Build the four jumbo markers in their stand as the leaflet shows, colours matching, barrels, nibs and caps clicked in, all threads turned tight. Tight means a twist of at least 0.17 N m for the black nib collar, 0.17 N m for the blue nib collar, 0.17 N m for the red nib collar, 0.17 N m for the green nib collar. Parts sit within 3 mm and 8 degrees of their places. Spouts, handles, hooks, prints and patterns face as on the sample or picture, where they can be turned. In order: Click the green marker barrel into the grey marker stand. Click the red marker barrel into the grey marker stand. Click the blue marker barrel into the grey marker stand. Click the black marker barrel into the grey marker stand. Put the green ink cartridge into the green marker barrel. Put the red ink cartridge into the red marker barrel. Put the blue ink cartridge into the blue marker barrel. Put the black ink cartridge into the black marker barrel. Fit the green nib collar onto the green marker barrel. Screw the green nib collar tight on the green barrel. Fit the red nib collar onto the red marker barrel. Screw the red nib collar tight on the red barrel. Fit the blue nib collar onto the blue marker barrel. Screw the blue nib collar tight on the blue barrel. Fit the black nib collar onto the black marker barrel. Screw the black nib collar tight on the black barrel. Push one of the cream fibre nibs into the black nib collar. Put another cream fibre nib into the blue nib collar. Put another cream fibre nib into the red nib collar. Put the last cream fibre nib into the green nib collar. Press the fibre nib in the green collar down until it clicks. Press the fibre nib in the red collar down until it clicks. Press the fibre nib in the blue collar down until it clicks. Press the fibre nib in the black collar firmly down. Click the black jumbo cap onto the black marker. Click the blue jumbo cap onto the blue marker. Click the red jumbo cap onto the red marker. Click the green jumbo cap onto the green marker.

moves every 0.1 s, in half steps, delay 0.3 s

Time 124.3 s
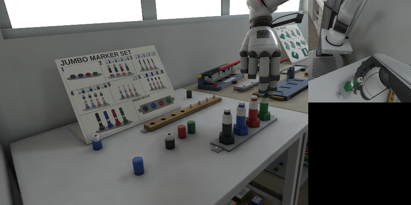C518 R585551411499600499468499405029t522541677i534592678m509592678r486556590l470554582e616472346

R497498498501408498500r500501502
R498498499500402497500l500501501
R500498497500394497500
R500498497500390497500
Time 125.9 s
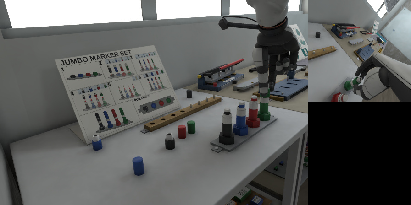C518 R584550410501600498543501590029t522541677i534592678m509592678r486557594l470556585e634464296

R503496500502448504500
R503496500503456502500
R503498500502458501500
R502500501500458503500
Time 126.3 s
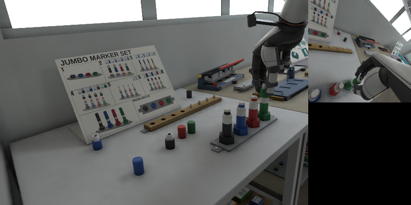C518 R584550410501600499496501600029t522541677i534592678m509592678r486557594l470556585e636466287

R503500502500458503500
R503498502500456503500
R502498501500456503500
R502498501500458503500
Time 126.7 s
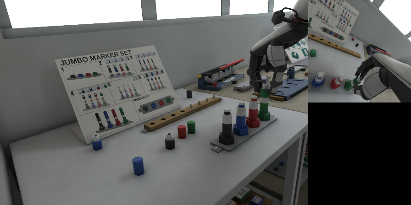C518 R585550410502600500468501595029t522541677i534592678m509592678r486557594l470556585e634466286

R502498501499458502500
R502498501499456502500
R502500501500450503500
R502500501499444502500
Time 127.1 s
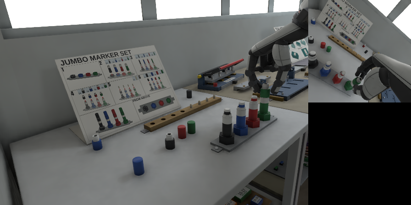C518 R585550410501600501439500579029t522541677i534592678m509592678r486557594l470556585e630465288

R502500501499440502500
R502500501499436502500
R502500501497426500500
R500500503497418500500
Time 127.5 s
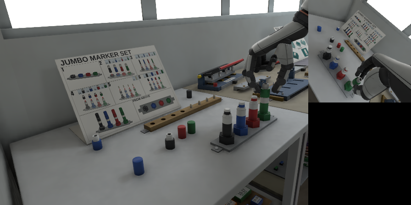C518 R585550410501600502411500545029t522541677i534592678m509592678r486557594l470556585e627463301

R502504504497412500500
R502504501497406498500
R502506501497410498500
R499506502496424499500
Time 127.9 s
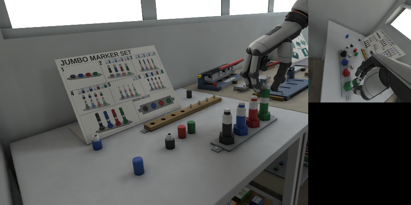C518 R585549411500600503400500497029t522541677i534592678m509592678r486557594l470556585e626463315

R499506502494448498500
R500504500495474496500
hold
hold
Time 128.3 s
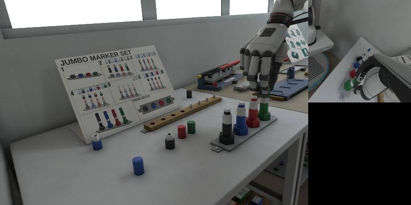C518 R585550411498600503423501436029t522541677i534592678m509592678r486557594l470556585e622467335

hold
Rt500506500i500494500m500495500
hold
Rt500506500i499494500m500494500
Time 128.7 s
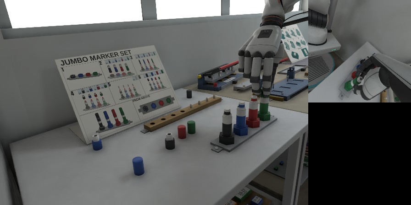C518 R585551411500600501431500428029t522541677i534592678m509592678r486557594l470556585e621468339

Rt500501500i499499500m500494500
Rt500507497i499495498m500497498r500500499l500500499
Rt501515495i499492497m499495496r500500496l500500496
Rt501517495i499492497m499494496l501501496
Rt501514496m500494498r500500496l501501496
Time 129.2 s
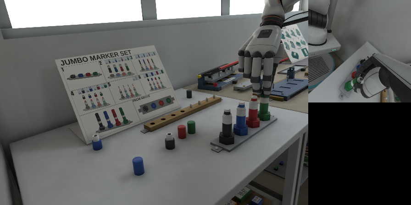C518 R585551411500600500431500428020t522545678i534587679m509587679r486557594l470556585e621468339

R501496498502508501500r500500496l501501496
R501498498502524501500r500500496
R502498497500546500500r499501496l500501497
R502498497500572500500t502515496i498492498r499501496l500501497
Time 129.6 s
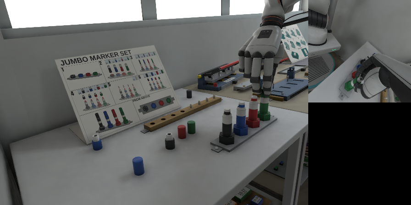C518 R585551411500600500430500428018t521547676i534586678m509586678r486557589l470557580e621468338

R502498497503590500500t502517495i498491498m499493497r500501496l500501497
R502498494503594500500t503519494i498490497m499492496r500501496l500501497
R501500496503592502500i498489496
R501500496504584501500t503519494m500492497r499502498l500501498
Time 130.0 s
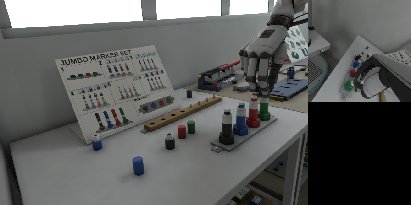C518 R585551411501600500407501464018t521547676i534586678m509586678r486558584l469558575e625465326

R501498496504574501500i498490497
R501500496503568500500
R500500497503564500500r500502499
R500500497503556500500
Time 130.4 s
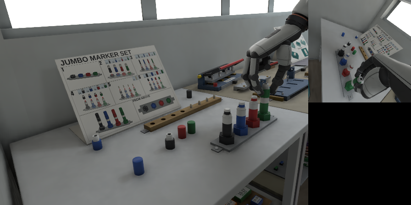C518 R585551411501600499403501523017t521548676i534586678m508586677r486559580l469559573e626463309

R500500497503548500500
R500500497503544500500
R500500497501542498500
R500500497501544498500
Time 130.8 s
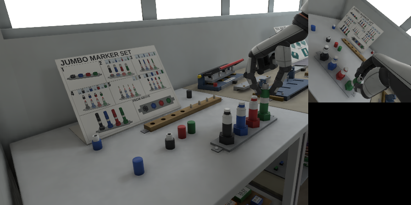C518 R585551411500600499427501569017t521548676i534586678m509586677r486561579l469560572e629464292

R500500497501542498500
R500500497502540497500
R498500499500542497500
R498500499500542497500
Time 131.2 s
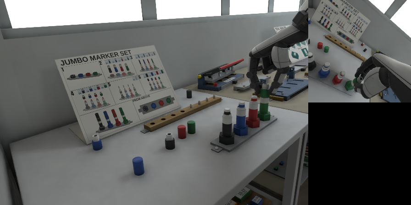C518 R585551410500600500454500589017t521548676i534586678m509586677r486561579l469560572e632466286

R498500499501542498500
R498500499501546498500
R500500500500550497500
R500500500500554497500
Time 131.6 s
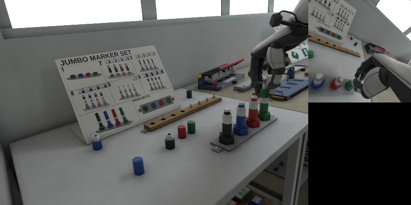C518 R585551410500600500485500599017t521548676i534586678m509586677r486561579l469560572e636466286

R499500502500558497500
R499500502498572499500
R499500502498590499500
R499500502498600496500
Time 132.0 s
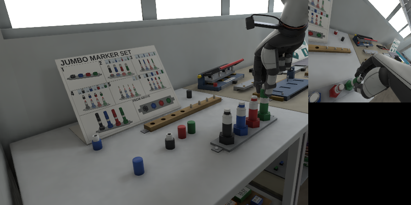C518 R584551410500600500518500598017t521548676i534586678m509586677r486561579l469560572e637465291

R499500502497604498500
R498500503497608498500
R500500503497610498500
R500500503496610499500
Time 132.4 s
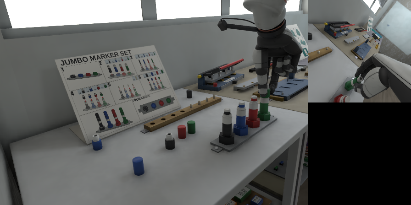C518 R584551410499600501580500560017t521548676i534586678m509586677r486561579l469560572e623463311

R500500503496612499500
R502502501497612500500
R502502501497612500500
R502500501497612500500
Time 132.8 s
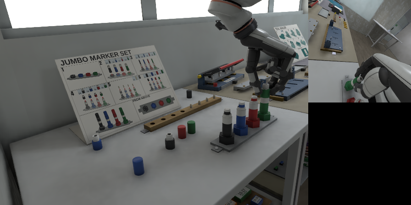C518 R584551411499600501598501480017t521548676i534586678m509586677r486561579l469560572e609468332

R503500500499610502500
R503500500499602502500
R504500498498592503500
R504500498499584504500
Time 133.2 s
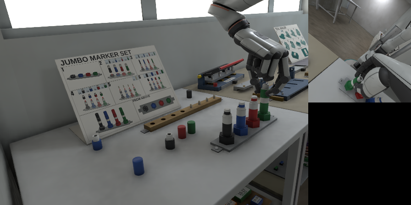C518 R584552411500600501549501413017t521548676i534587678m509586677r486561579l469560572e609473346

R504500498500578503500
R503500500500566503500
R501500498500538503500
hold
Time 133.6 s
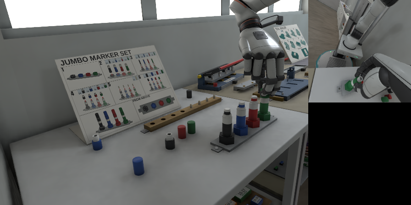C518 R585552411501600500482500402017t521548676i534586678m509586677r486561579l469560572e615473347

Rt501516495m500494497
R501500498502500501500t501517495m500493497
Rt502519494i498488496
hold
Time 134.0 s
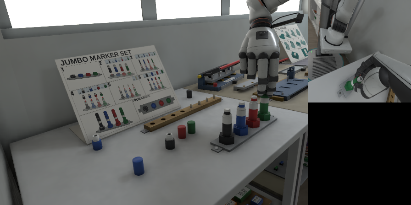C518 R585552411500600500460500408017t521548676i534586678m509586677r486561579l469560572e617471345

Rt501512496i499492497m500495498
Rt500505499i499497499m500498499
Rt500499500i500501500m500501500
Rt500499500i500501500m500501500
Rt500499500i500502500m500502500
Rt500498500i499502500m500502500
Rt500497500i499504500m500504500
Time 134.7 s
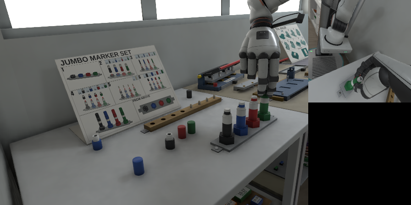C518 R585552411500600500460500409021t521546676i534588678m509588677r486561579l469560572e617471345

R501498498
Ri500502500m500501500r500499501l500499501
Rt500499500r500498506l501498505
R501498498500498500500t500499500i500499500r500498505l501498504
R501498498500486500500m500501500r500498509l501498507
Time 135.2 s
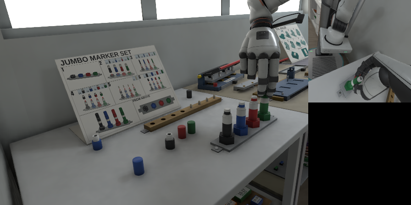C518 R585552411500600500460500409027t521543676i533592678m509591677r486561579l469560572e617471345

R501496498500468500500r500500505
R500494497500444500500r500501505l500500504
R498492499500424500500r500500503l500500502
R498494499500414500500l501500502
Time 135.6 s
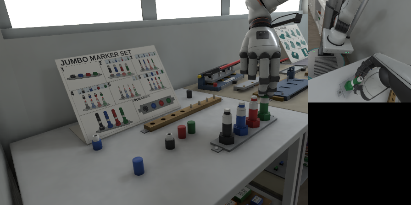C518 R585552411499600501471500404028t521542676i534591678m509592677r486558589l469556580e616472346

R498498499500408497500r500499502l501500502
R497498498500402497500r500499502l501500502
R498498496500396497500l500499502
R501498496501390498500r500499501
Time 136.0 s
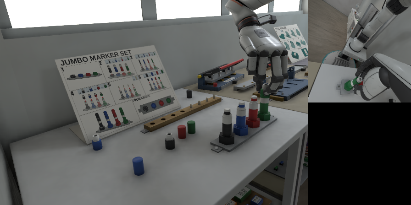C518 R585550412498600501533501406028t521542676i534591678m509592677r486558592l470556583e610473347

R501498496501390498500
R501498496501388498500
R500498497501390498500
R501496496501390498500
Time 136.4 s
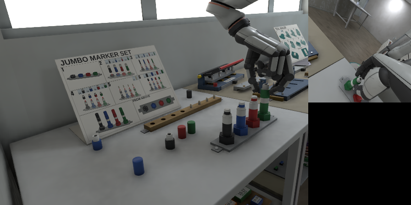C518 R584550411498600499592501460028t521542676i534591678m509592677r486557594l469555585e608469335

R502496497503392500500
R502498497503392502500
R502498497503394502500
R504496495503400502500
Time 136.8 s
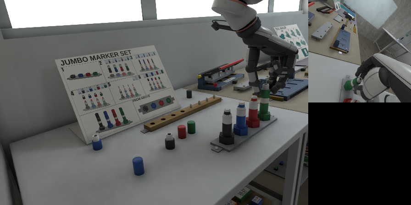C518 R584550411500600498591500541028t521542676i534591678m509592677r486557594l469555585e620463316

R502496497503412502500
R502496497503426502500
R501498498503436502500
R501498498503440502500
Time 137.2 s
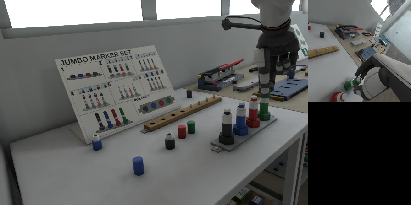C518 R584550410501600498544501590028t521542676i534591678m509592677r486557594l469555585e632463301

R503498500502448504500
R503498500502454504500
R503498500500456503500
R502498501502458501500
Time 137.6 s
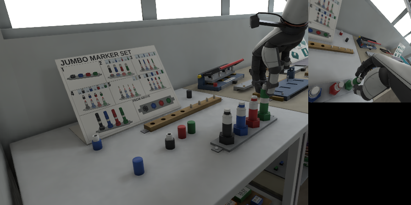C518 R584550410502600499493501600028t521542676i534591678m509592677r486557594l469555585e636466287

R503498502500460503500
R502498501500458503500
R502498501500458503500
R502500501500458503500
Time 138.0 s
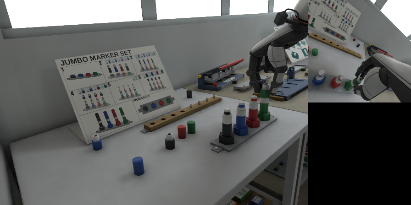C518 R585550410502600500461501592028t521542676i534591678m509592677r486557594l469555585e633466286

R502500501500458503500
R502498501500458503500
R502498501499452502500
R502498501499444502500
